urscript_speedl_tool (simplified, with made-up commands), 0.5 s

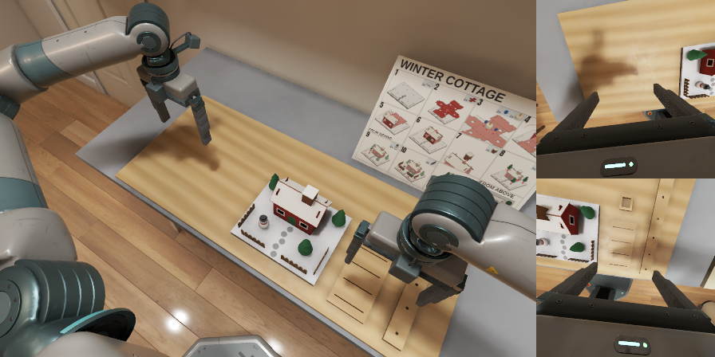R 201 585 160, 0 100 0, 83 0 -55, 128. L -222 581 532, 0 100 0, 83 0 -55, 128. Base. Camera 759, -2 84 54, 100 2 0

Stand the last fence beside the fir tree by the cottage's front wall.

halt
